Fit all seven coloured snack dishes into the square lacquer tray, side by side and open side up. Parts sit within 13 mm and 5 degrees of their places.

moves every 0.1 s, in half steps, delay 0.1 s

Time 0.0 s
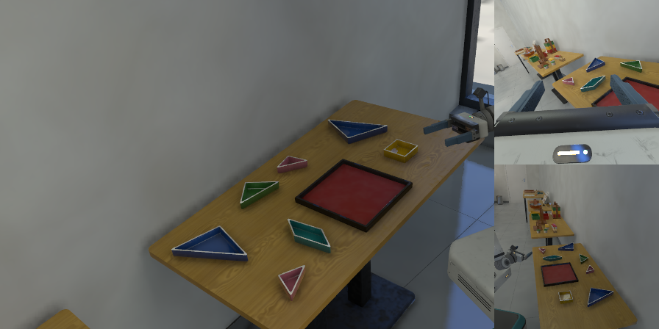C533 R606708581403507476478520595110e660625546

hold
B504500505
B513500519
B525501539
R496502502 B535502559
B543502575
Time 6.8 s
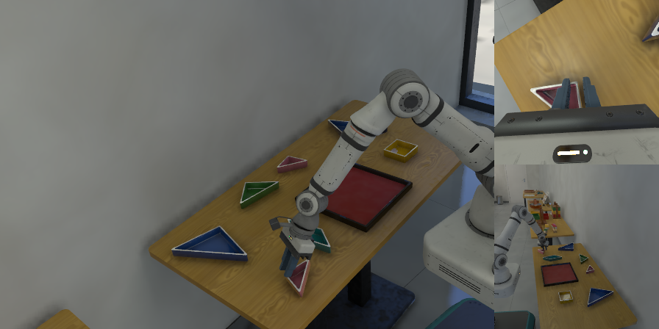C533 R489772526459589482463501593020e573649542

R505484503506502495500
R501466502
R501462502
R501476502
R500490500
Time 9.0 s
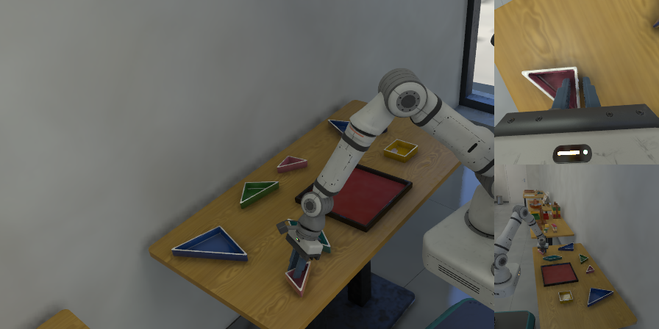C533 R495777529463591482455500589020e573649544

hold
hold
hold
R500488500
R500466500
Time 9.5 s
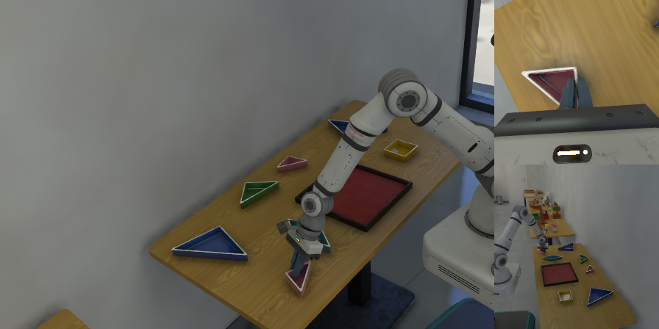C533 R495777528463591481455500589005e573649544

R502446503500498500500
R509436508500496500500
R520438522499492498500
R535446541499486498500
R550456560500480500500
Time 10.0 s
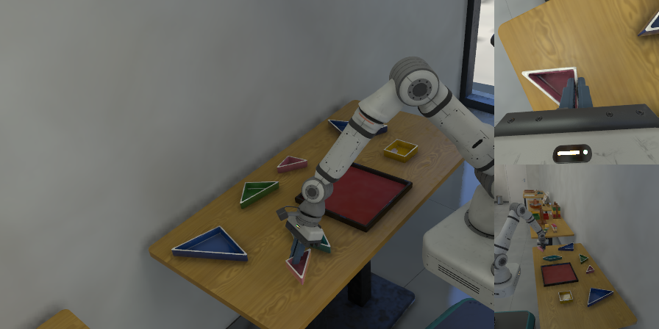C533 R497765530463591480452500588005e582642545

R564468574500476500500
R569476581500472500500
R570484582500470500500
R571490584500470500500
R571492584500472497500
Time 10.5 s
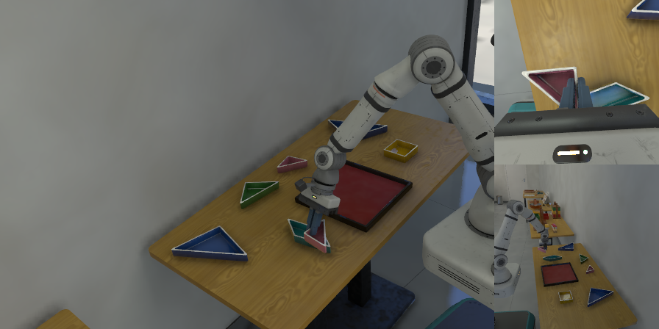C533 R512756549468591472434500575005e594635556

R570492585500472497500
R572494585502472499500
R572496585500472500500
R572498585500470500500
R572500585500470497500
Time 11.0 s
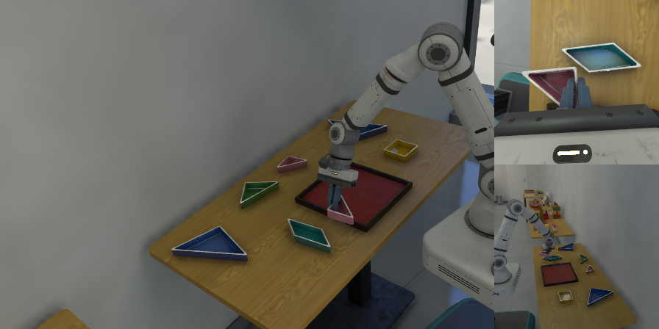C533 R531754572476591465417500556005e602632566

R572502585500470497500
R572504585502472499500
R571506587502472499500
R571508587502472499500
R572510588500470497500
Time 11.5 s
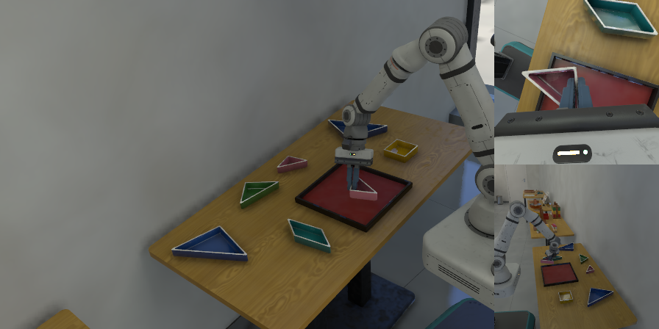C533 R549755594486591461406500533005e607633577

R572512588500470497500
R572516588502470499500
R570522582500472500500
R563526577500474500500
R551528564500480497500
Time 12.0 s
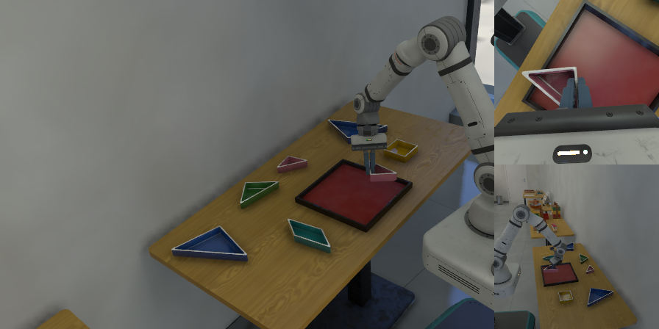C533 R568758616497591458400500507005e610637590

R535524544500486497500
R520516525502492499500
hold
hold
hold
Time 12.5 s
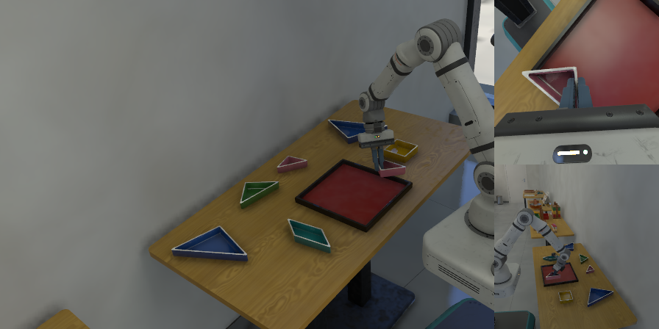C533 R576763626502591458400500496005e610641598

hold
R500512497
R501526494
R499538496499502498500
R499540498
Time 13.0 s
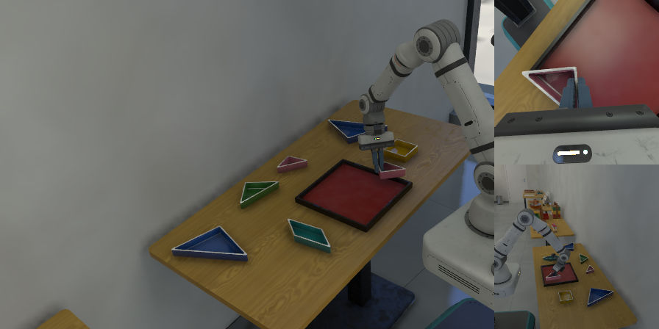C533 R576766626502591458400500496005e609642599

R500534500500500500500
R501526502
R501516502
R501510502
hold
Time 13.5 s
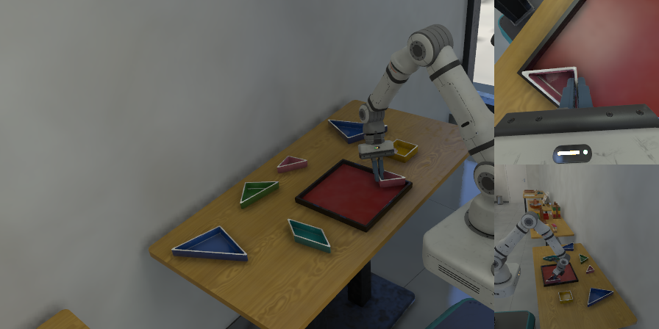C533 R576774625502591458400501497005e606647603

hold
R500500500
hold
R500500500500500500515
hold
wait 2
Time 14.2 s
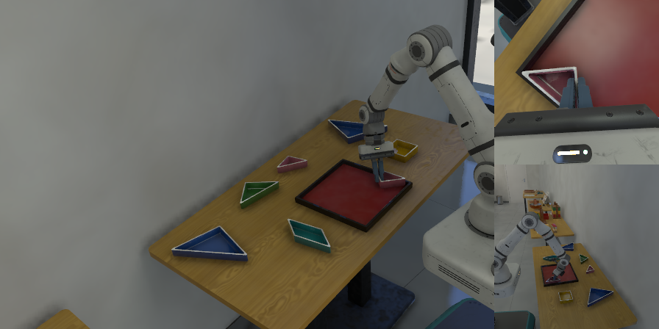C533 R576775626502591458400501497007e606647603

hold
hold
R500496500
R500480500504500502500
R500462503507500505500
R503448508510498510500
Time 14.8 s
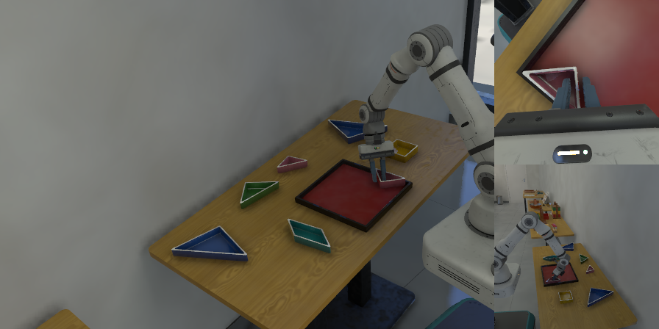C533 R576773626502591459400500497020e607646602

R508446517512496516500
R518452532517494522500
R526462546519490528500
R533474555524486530500
R535482561525486529500
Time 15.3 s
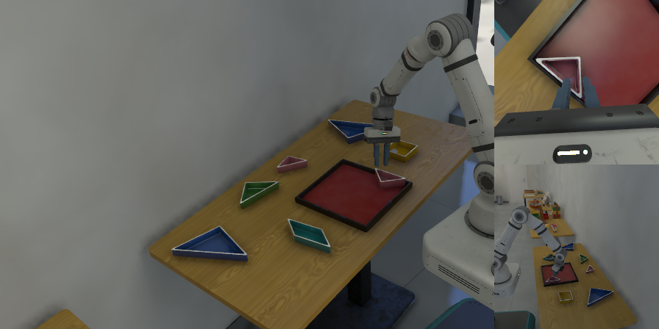C533 R579761632488595471402485491020e617637594

R540490563527484525500
R541494565529482521500
R541498565531482516500
R541498562531482514500
R542500563533480510500
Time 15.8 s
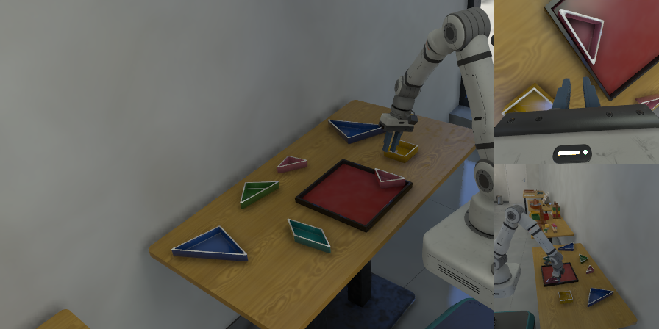C533 R589758649470595491410469471020e627634594

R542500563535480506500
R544502565535480503500
R544506565534478498500
R545510564533478494500
R543516561531478491500
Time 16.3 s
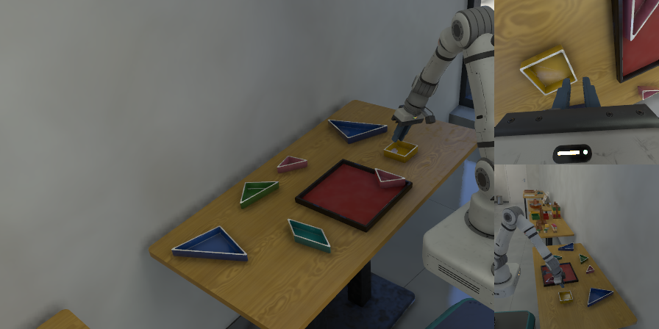C533 R600759665465593513419477447020e633635596

R543520558528480491500
R539526553524482489500
R530524538517486489500
R517518522511490491500
R509510511
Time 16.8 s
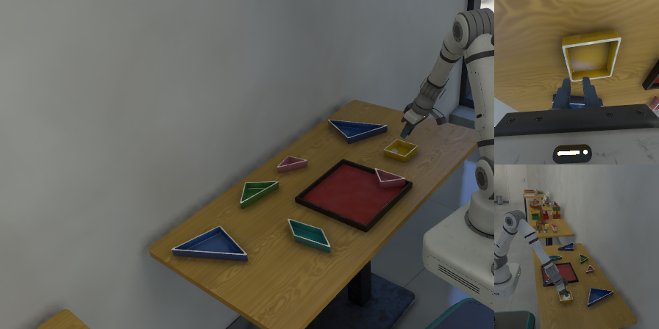C533 R610764679469591528428497430020e636639604

hold
hold
hold
R500518500
R501538502
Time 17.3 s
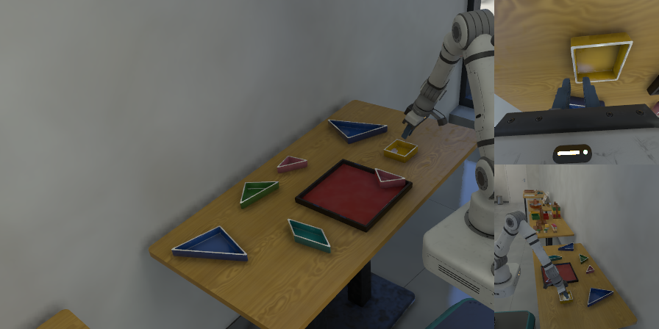C533 R611766681470591530430500429020e636640605

R502548503
R501544502
R500534500
R500524500
R500510500
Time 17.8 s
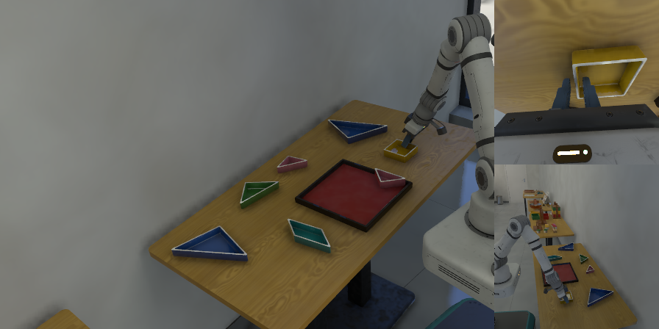C533 R612776681470591530430500429020e635645612

hold
hold
R500498500500500500480
hold
hold
hold
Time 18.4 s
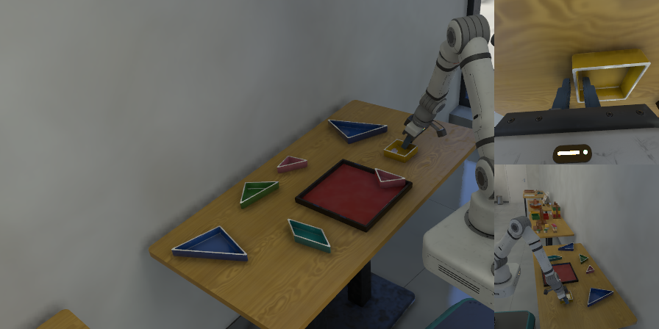C533 R612777681470591530430500429017e635646613

hold
hold
R500498500
R500478500
R499454498
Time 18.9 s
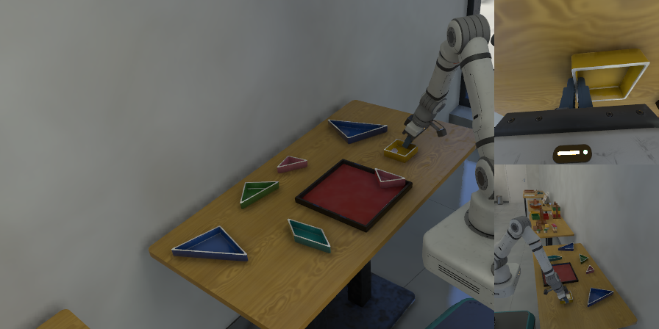C533 R612777681470591529430500429004e635646613

R490436490500494500500
R478434482500488500500
R453442463498478501500
R431452445498470501500
R415466434498464501500
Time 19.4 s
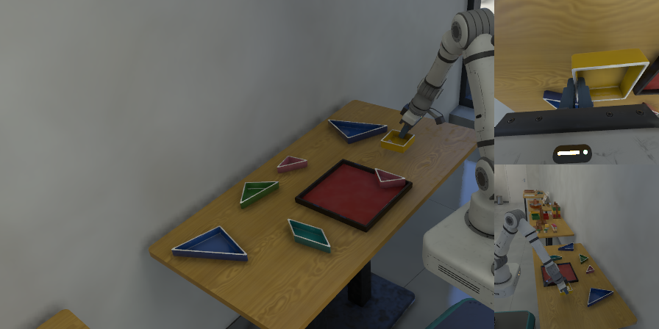C533 R605762676467591526438500421004e635638602

R413478431500460500500
R414490433500458500500
R414496433498460501500
R413504431498460501500
R414510430498460501500
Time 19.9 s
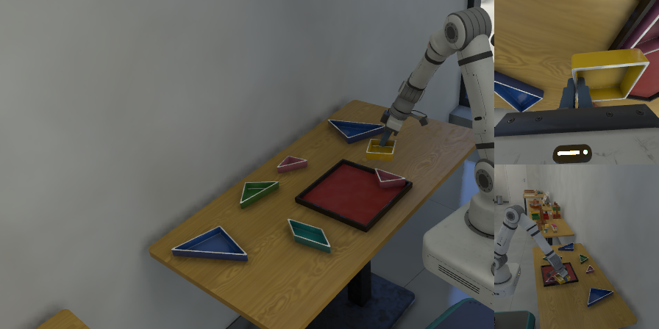C533 R582758658461591513469500405004e627634594

R416516432498460501500
R419522436498462501500
R434524448498470501500
R456520463498478501500
R478510482
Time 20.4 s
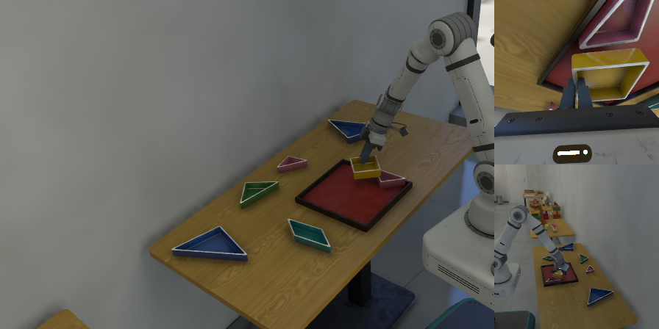C533 R563764642459591499501499400004e617636593

hold
R500498500
hold
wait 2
R500508500
R500518500
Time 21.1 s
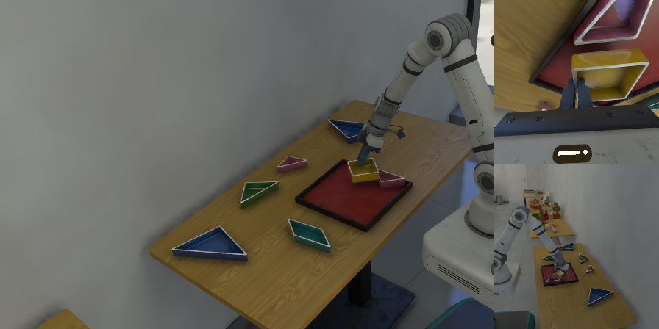C533 R561764641458591498503499400004e615637593

R499530498
R502536499
R504534499
R506526501
R503518500
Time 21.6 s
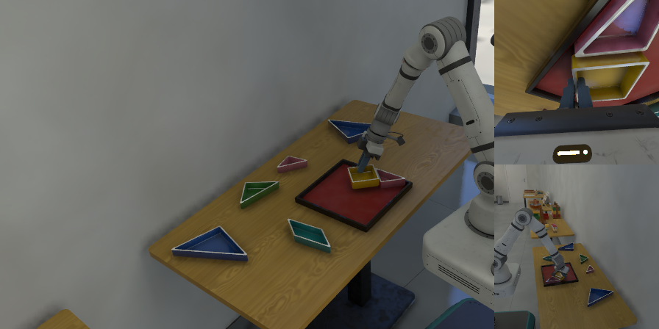C533 R561772641458591498503499400004e613641598

R503510500
hold
R502500499
hold
hold
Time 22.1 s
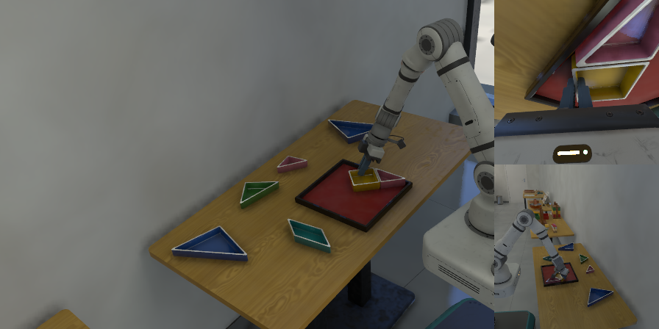C533 R562775641458591498503499400004e612642600

R500500500500500500516
hold
hold
hold
hold
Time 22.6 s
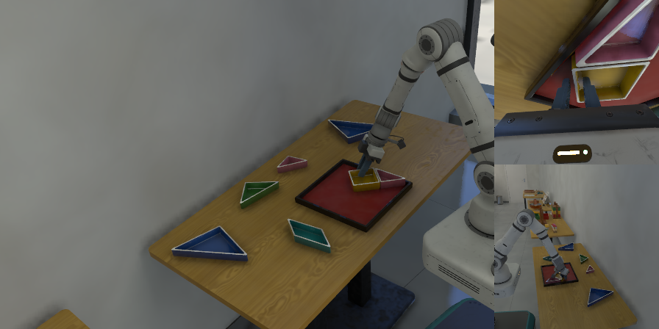C533 R562775641458591498503499400020e612642600

hold
R500488500501500502500
R500470500505500503500
R492452503507498505500
R477442510508498507500
R452444523506494508500
R426452533502492509500
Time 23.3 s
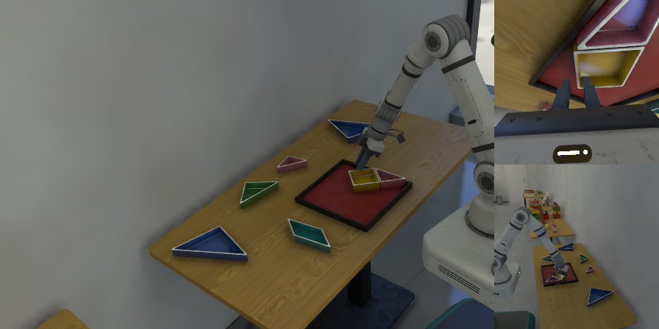C533 R560766642455589501504503400020e614638595

R407464540499490506500
R401476542498490504500
R398486542497490502500
R399496544496490501500
R399504544496490501500
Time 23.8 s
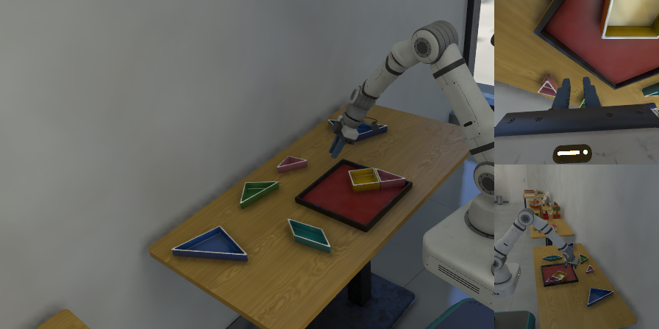C533 R537758651451587497512503401020e606643598

R399510544497492500500
R402518544498494497500
R404528543499494496500
R420532538502496496500
R443528527502498496500
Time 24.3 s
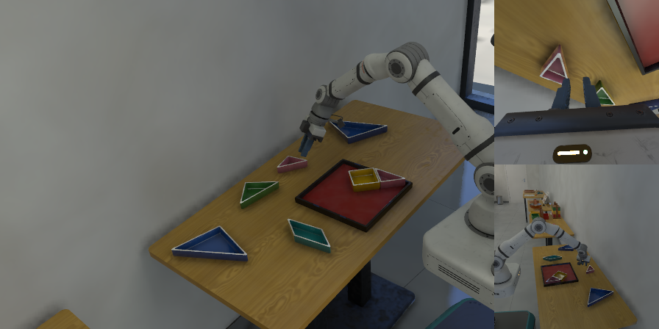C533 R511761662454588490520500402020e590661608

R467516516
hold
hold
hold
R500500500
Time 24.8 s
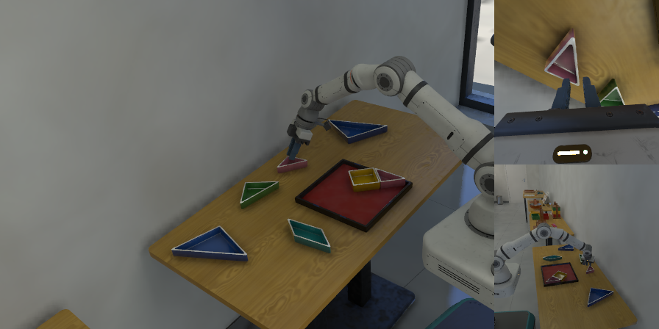C533 R502766666456589491521500402020e585670611

R500510500
R502528499
R502542499
R500546500
R500538500
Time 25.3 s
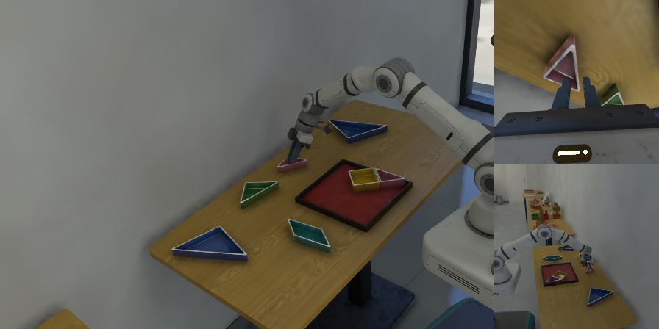C533 R502771666456589491521500402020e584672612

R500528500
R502514499
R502506499
hold
hold
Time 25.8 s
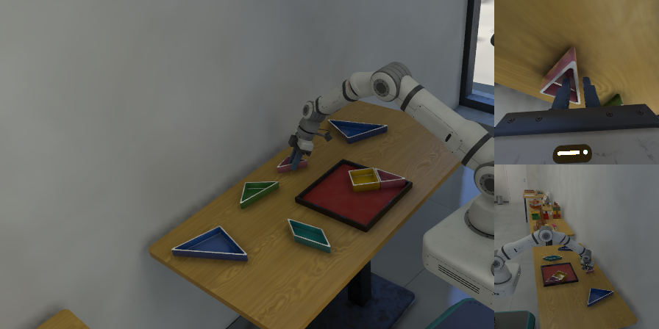C533 R503777666456589491521500402020e583675613

R500500500500500500480
hold
hold
hold
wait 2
R500486500
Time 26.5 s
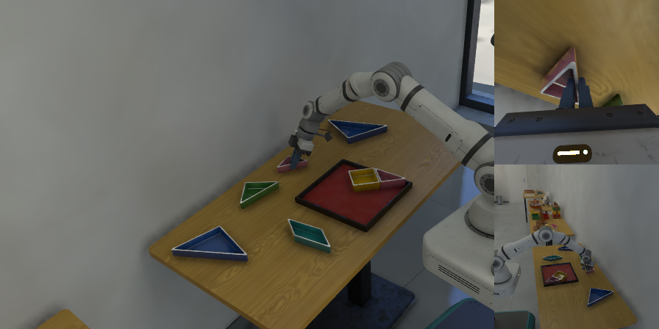C533 R503777666456589491521500402005e583675613

R500464500
R502444499500502500500
R503436495500508500500
R508440491500518500500
R513450487500528500500
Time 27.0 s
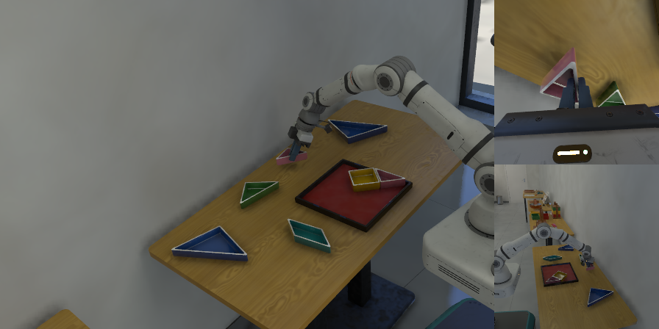C533 R503766666455589492517500401005e585670611

R518466484500536500500
R516478482500540500500
R518488481500540500500
R519492482500540500500
R520494484500540500500
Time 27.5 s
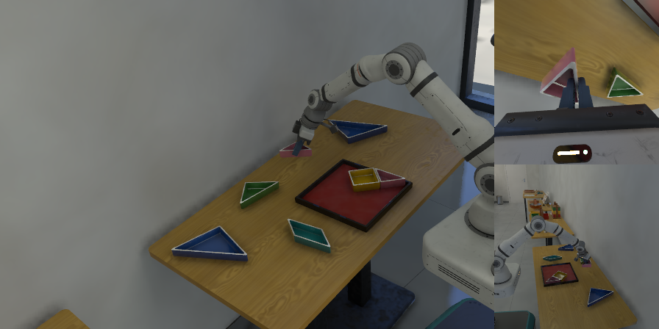C533 R507759661455589507483500401005e589657602

R519496482500538500500
R518498481500538500500
R519496482500540500500
R520496484499540498500
R519496482500538500500
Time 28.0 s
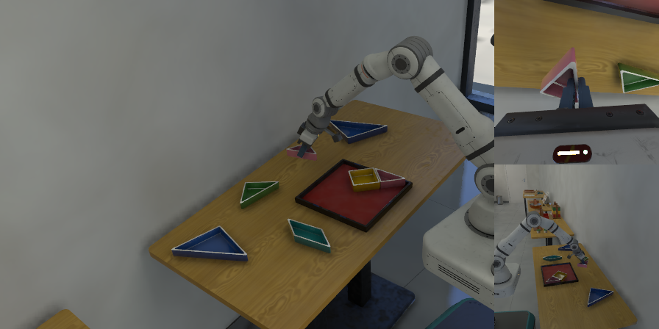C533 R512758657460589523450500413005e591650595

R519498482502536499500
R519498482502536499500
R519498485500536500500
R519498485500536500500
R520498484499536498500
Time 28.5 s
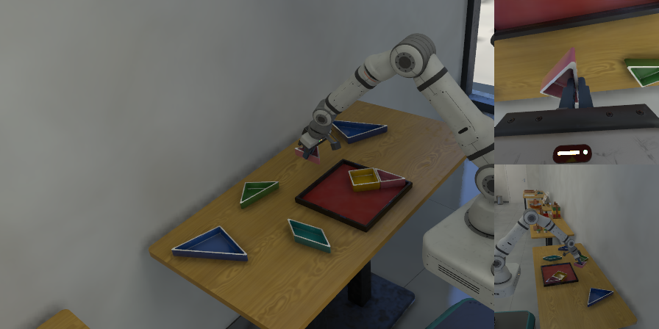C533 R517758653470589534425500434005e591646589

R522498483500538500500
R524500481500540500500
R522498480500542500500
R522498480500542500500
R522500480500540500500
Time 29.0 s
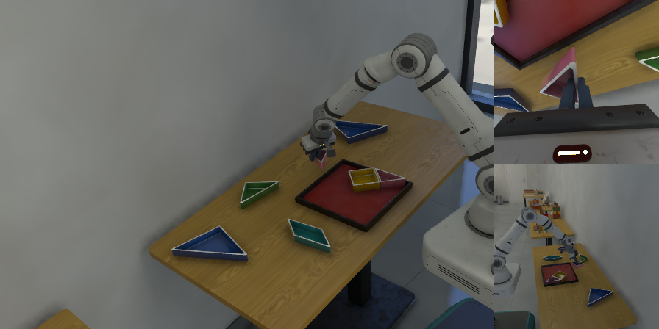C533 R523758648484589542407500463005e591644584

R522500480500540500500
R521500478500540500500
R523502477500540500500
R523502477500540500500
R523502477500540500500
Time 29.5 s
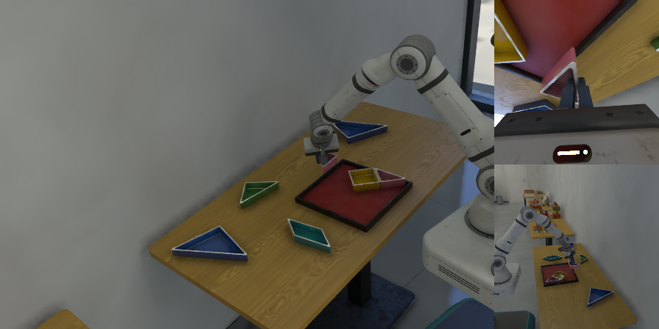C533 R529759642499589545400500498005e589644581

R523502477500540500500
R523502477500540500500
R523502477499540498500
R523504477499540498500
R521506475500540500500
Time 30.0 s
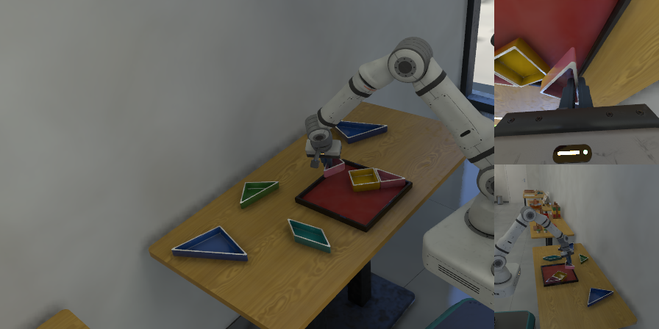C533 R535759636516590542406501534005e587644579

R521510475500540500500
R521514475500538500500
R520518477500534500500
R516516482500528500500
R511510489499518498500
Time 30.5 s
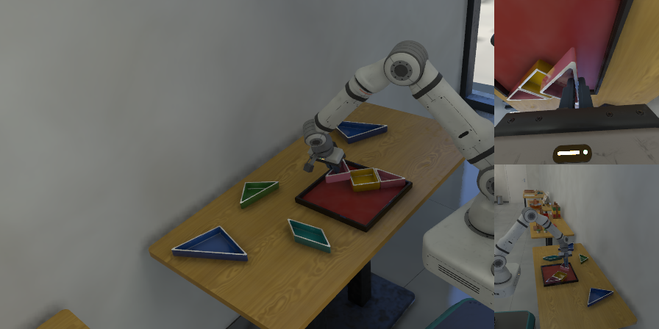C533 R540763630529589534423500563005e584646579

R505504496500508500500
hold
hold
hold
R499510498
R500520497
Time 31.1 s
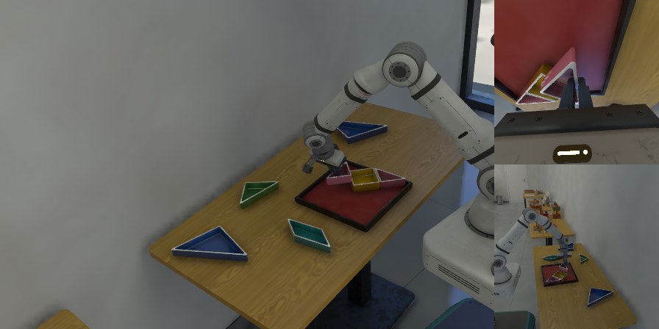C533 R541764630531589533426500568005e583647579

R500532497
R502538499
R502536499
R504528499
R504516499
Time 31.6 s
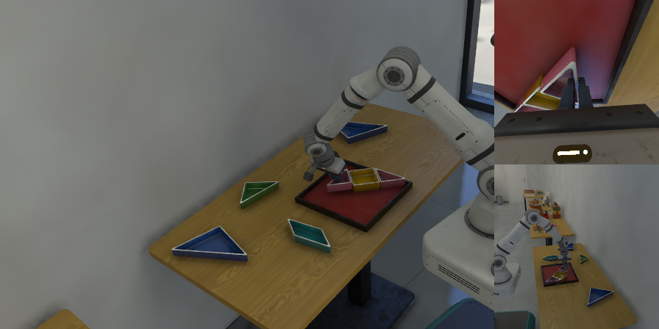C533 R541772629531589533426501568005e580651581

R503508500
R500504500
hold
hold
R500500500500502500515
hold
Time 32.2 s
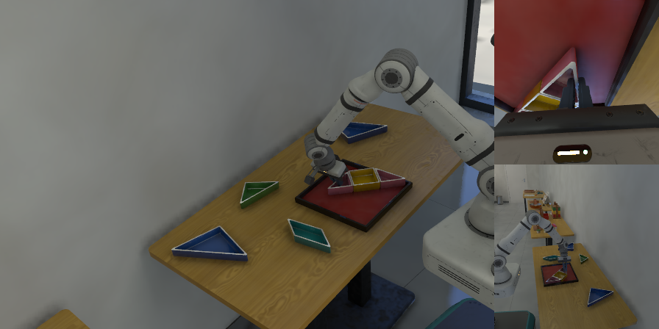C533 R542775629531589533426501568005e579652581

hold
hold
hold
hold
R500490500501500502500
